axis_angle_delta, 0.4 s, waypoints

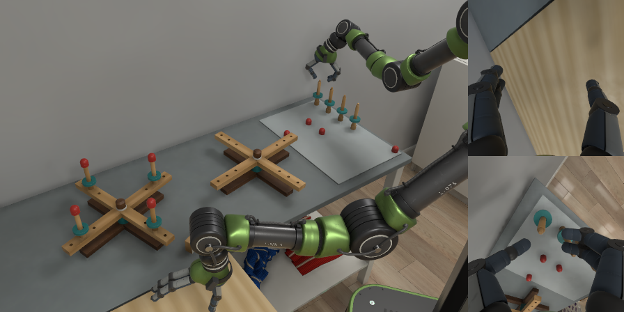R 514 -696 135, 1 -2 -100, -100 -6 -1, 44, tips 0 -31 129, 12 30 131, -12 30 131. L 673 471 136, 49 21 -85, -78 -33 -53, 126, tips 0 75 145, 12 -74 147, -12 -74 147. Base. Camera 398 1017 1033, 22 -76 -62, -96 -29 1

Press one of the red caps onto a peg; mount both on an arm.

right position: -1.0 1.1 1.7; rotation: 0.72 0.68 -0.12 0.3; gripper: 4.4; thumb: 0.0 0.0 0.0; index: 0.0 -0.1 0.0; middle: 0.0 0.0 0.0
left position: 0.0 0.0 0.0; rotation: -0.98 -0.20 -0.04 0.1
base: 0.0 0.0 0.0
